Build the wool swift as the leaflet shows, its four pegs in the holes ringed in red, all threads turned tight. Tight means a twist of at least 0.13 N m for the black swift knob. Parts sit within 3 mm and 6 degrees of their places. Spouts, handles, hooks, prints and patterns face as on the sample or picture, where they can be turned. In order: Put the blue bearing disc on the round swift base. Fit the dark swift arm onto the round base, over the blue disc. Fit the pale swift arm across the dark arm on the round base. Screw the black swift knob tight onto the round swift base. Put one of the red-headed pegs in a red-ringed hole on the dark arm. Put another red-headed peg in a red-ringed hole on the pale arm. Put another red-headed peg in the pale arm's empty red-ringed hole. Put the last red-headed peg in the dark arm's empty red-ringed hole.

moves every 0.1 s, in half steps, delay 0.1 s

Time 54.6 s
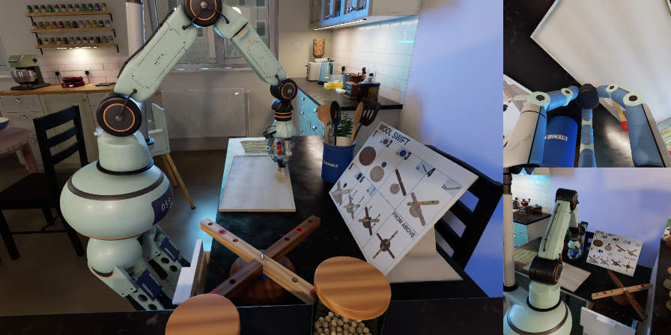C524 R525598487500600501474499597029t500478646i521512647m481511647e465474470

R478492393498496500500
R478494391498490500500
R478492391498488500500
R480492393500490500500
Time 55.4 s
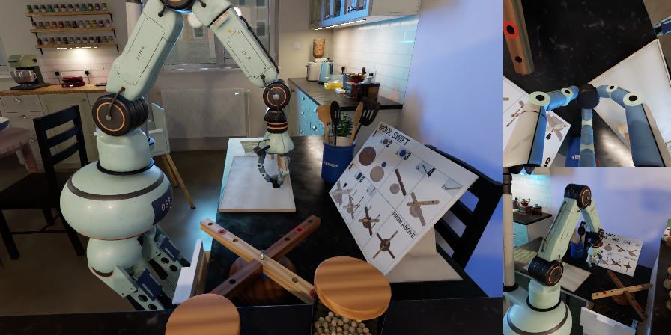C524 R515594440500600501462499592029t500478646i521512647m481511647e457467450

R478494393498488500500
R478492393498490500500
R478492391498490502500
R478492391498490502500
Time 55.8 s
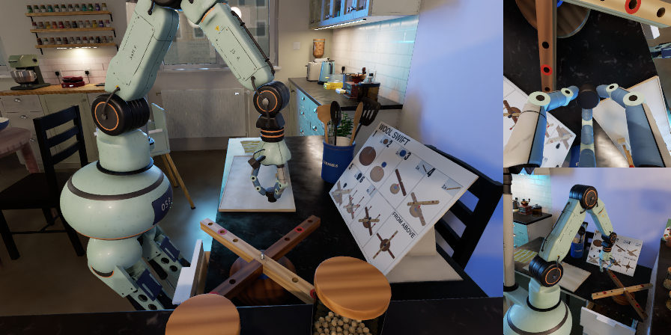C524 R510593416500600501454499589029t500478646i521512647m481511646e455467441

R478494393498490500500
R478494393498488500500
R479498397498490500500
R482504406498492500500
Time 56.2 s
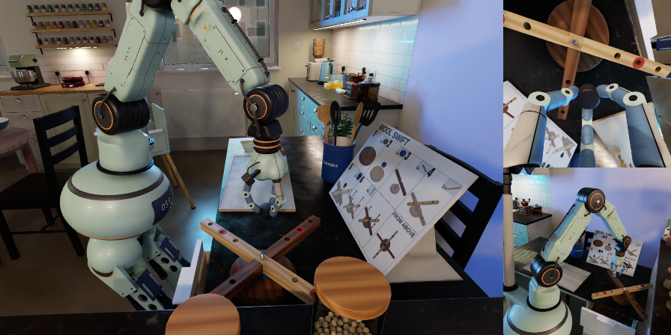C524 R505592393500600501447500585029t500478646i521512647m481511646e454470431

R485516424498492502500
R489524445498494502500
R495526471
R497522491
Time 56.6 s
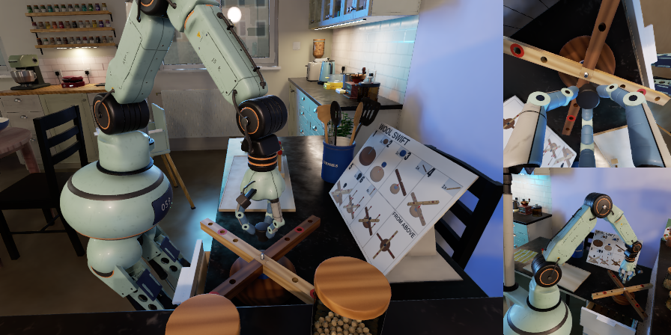C524 R503596381500600500444500583029t500478646i521512647m481511646e455474424

R500514500500500500500
hold
hold
hold
hold
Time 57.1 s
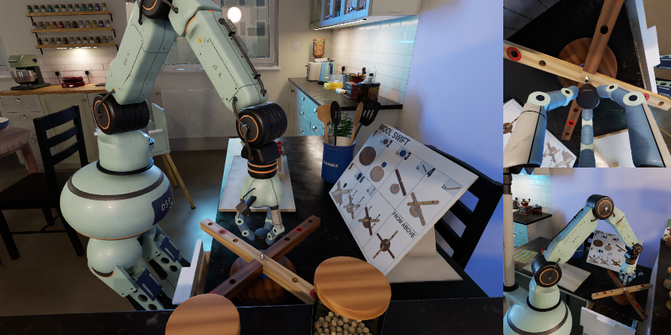C524 R503598381500600500444499583029t500478646i521512647m481511646e456475423

R499508496500498500500
R498514489500494500500
R498516487500494500500
R499516492500496500500
R499514496
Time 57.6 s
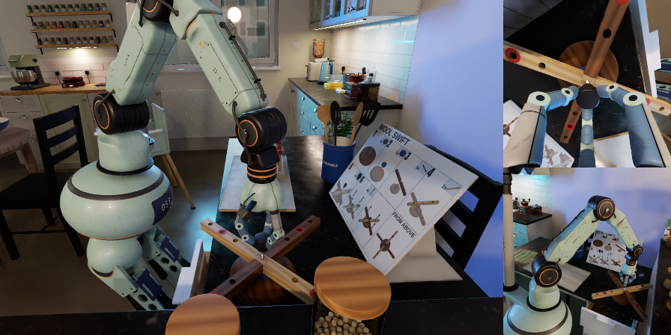C524 R502601379500600500441499581029t500478646i521512647m481511646e457477421

R500512498
R500510500
R500510500
R500512500
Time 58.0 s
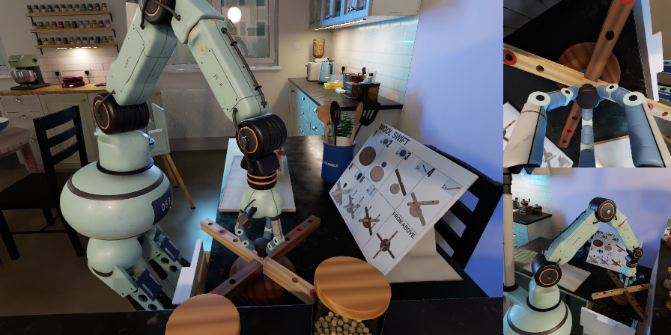C524 R502603379499600500441499580029t500478646i521512647m481511646e458478420

R500512500
hold
R500504500500498500500
hold
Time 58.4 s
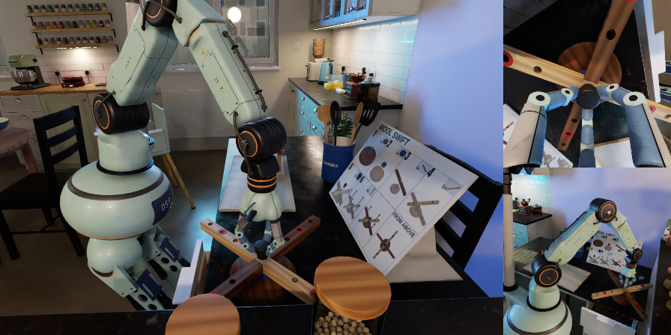C524 R502605379500600500441499580029t500478646i521512646m481511646e459479420

hold
R500504498500528498500
R500504498500560498500
R500504500500586500500
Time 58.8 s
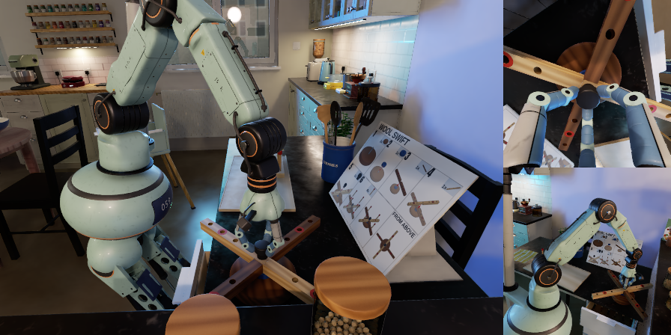C524 R502605379500600500452500588029t500478646i521512646m482511646e459479420

R500504500500602500500
R500502500502610500500m526486484
R500502500502614500500
R500504500500614500500
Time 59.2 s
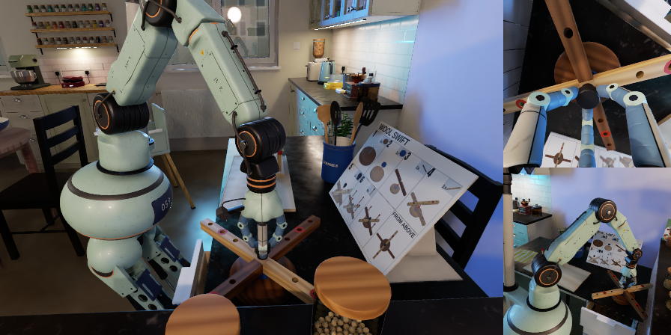C524 R502605378500600500534500594029t500478646i522512646m482511646e459479420

R500502502500614500500
R500502502502614498500
R502502502502612498500
R502502502500614500500
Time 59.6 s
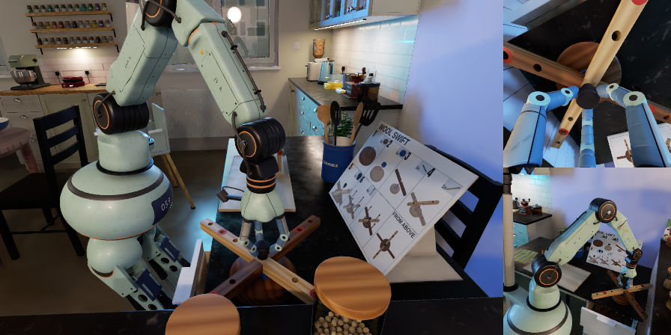C524 R502605378501600500588499547029t500478646i522512646m482511646e458479420

R502502502500614500500
R504502503500614500500
R504502503502612498500
R504502503500614498500
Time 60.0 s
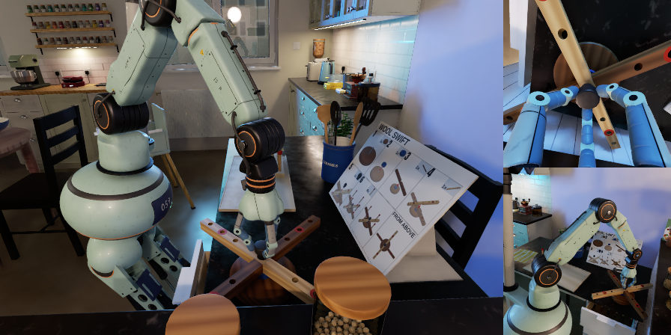C524 R502605378500600500594500466029t500477646i521511646m481511646e459479420

R502502500500614500500
R504502501500614500500
R504502501500614498500
R504502501500614498500
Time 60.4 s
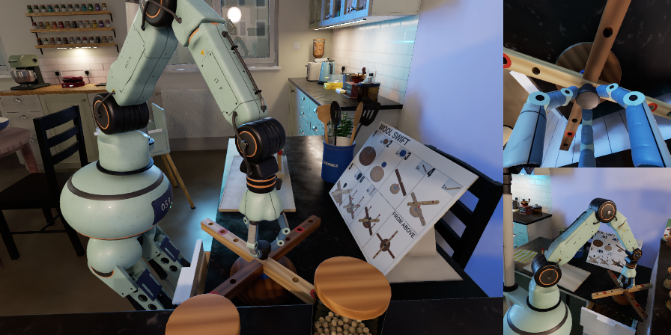C524 R502605379499600500538500407029t500478646i521512646m481511646e459479420

R504502499500614498500
R504502499500614500500
R504502499500612500500
R505502497500614500500
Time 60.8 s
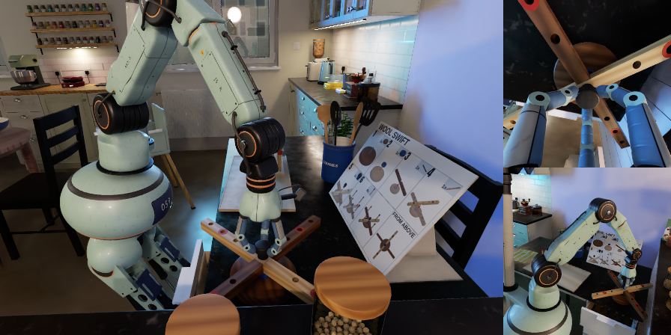C524 R502605379499600500456500410029t500478646i521512646m481511646e459479420

R503502496500612498500
R503502496500614498500
R503502496500612500500
R503502496500596500500
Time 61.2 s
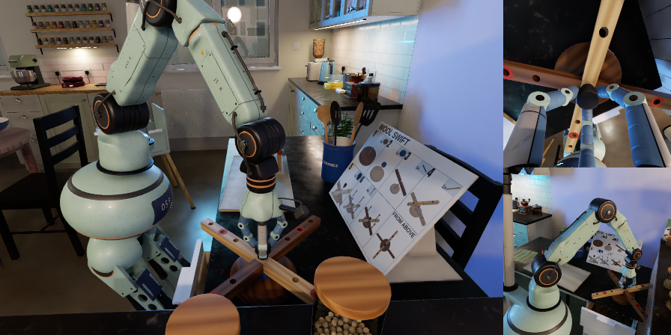C524 R502605379500600501404500471029t500478646i521512646m481511646e459479420

R501502496500576500500t500517493i479488489m520489490
R501502496500540500500t500506498i493495497m507496497
R501502496500510500500t500499500i501500500m499500500
R500502498498476500500t500497500i503501500m498501500
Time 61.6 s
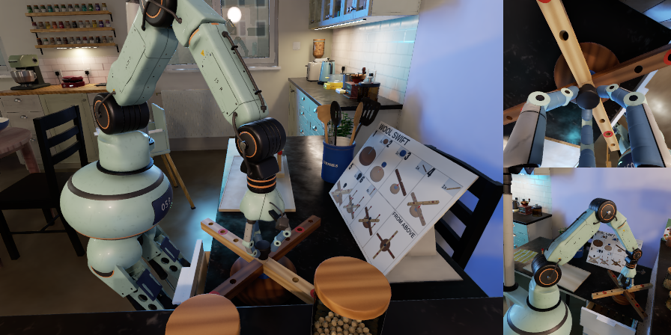C524 R502605379500600501401500515031t500477647i521513646m480511647e459479420

R500502498498446500500t500495500i504502500m497502500
R500502498500416500500t500491500i508504500m493506500
R500502498500396502500t500493500i505502500m493506499
R500500500498390500500m495504499
